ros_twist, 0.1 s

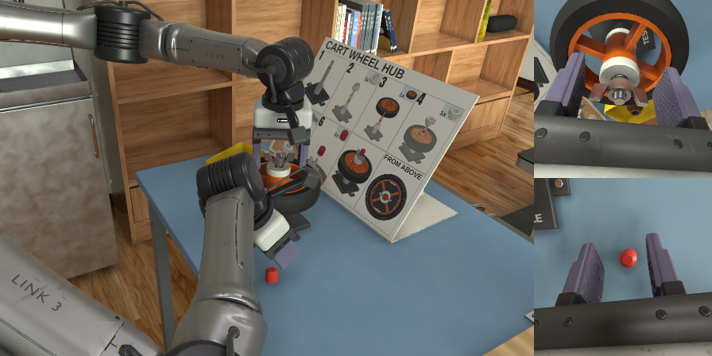R 516 -190 65, 50 5 -86, 10 -100 0, 44. L 590 -68 148, 0 0 -100, -87 49 0, 68. Base. Camera 187 -688 556, 45 73 -52, 86 -50 4

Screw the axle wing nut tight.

right_twist: {linear: {x: 0.000, y: 0.000, z: 0.000}, angular: {x: 0.00, y: 0.00, z: 0.00}}
right_gripper: {position: 0.044}
left_twist: {linear: {x: -0.114, y: -0.011, z: 0.001}, angular: {x: 0.00, y: 0.00, z: 0.00}}
left_gripper: {position: 0.068}
cmd_vel: {linear: {x: 0.000, y: 0.000}, angular: {z: 0.00}}
